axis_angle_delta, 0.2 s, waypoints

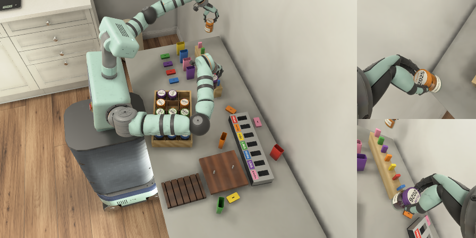R 557 -32 1053, 1 0 -100, 89 46 1, 39, tips 12 10 105, 19 63 105, 4 61 105. L 694 419 1037, 0 0 -100, -96 26 0, 39, tips 13 -11 104, 17 -63 105, 3 -61 105. Base. Camera 115 -954 2158, 15 54 -82, 96 -27 0

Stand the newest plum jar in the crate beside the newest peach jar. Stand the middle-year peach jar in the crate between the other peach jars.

right position: -5.3 1.6 0.1; rotation: -0.01 0.08 -1.00 2.8; gripper: 2.5; thumb: 0.3 2.2 -0.4; index: -0.1 -1.5 -0.4; middle: 0.0 -0.7 -0.2
left position: 0.0 0.0 0.1; rotation: 0.81 0.38 -0.45 0.4; gripper: 2.5; thumb: 0.1 -2.1 -0.3; index: -0.1 1.4 -0.3; middle: 0.1 0.8 -0.2
base: 0.0 0.0 0.0
